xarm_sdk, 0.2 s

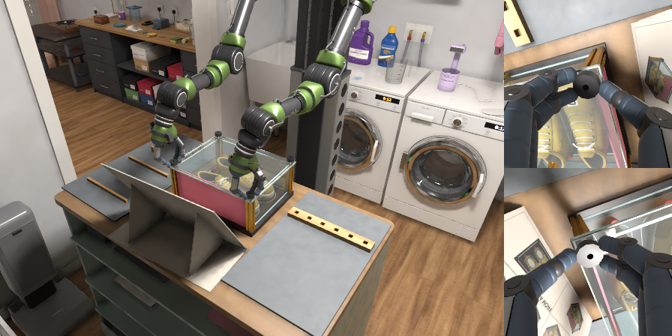R 685 -163 1031, -17 4 -98, -96 21 17, 21, tips 0 -20 146, 12 19 146, -12 18 147. L 686 162 1031, -16 7 -98, 91 -38 -18, 20, tips 0 19 145, 12 -20 147, -12 -17 146. Base. Camera 1463 703 1748, -69 -47 -55, -56 83 0
right.set_servo_cartesian([685.3, -162.6, 1030.8, 170.0, 0.1, -102.2])
right.set_gripper_position(144)
right.move_thumb(0.0, -19.9, 145.6)
right.move_index(11.5, 18.8, 146.5)
right.move_middle(-11.5, 18.4, 147.2)
left.set_servo_cartesian([685.5, 162.4, 1030.7, -169.8, 0.0, 67.1])
left.set_gripper_position(136)
left.move_thumb(0.0, 18.9, 145.4)
left.move_index(11.5, -19.6, 147.0)
left.move_middle(-11.5, -17.2, 146.4)
base.move(0.0, 0.0, 0.0)

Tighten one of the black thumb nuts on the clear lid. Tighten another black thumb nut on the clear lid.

right.set_servo_cartesian([685.0, -163.9, 1030.8, 170.0, 0.1, -128.2])
right.set_gripper_position(43)
right.move_thumb(0.0, -14.9, 143.6)
right.move_index(11.5, 15.8, 145.5)
right.move_middle(-11.5, 12.4, 145.2)
left.set_servo_cartesian([685.4, 161.0, 1030.7, -169.7, 0.1, 41.1])
left.set_gripper_position(29)
left.move_thumb(0.0, 12.2, 143.1)
left.move_index(11.5, -13.7, 145.4)
left.move_middle(-11.5, -13.5, 145.1)
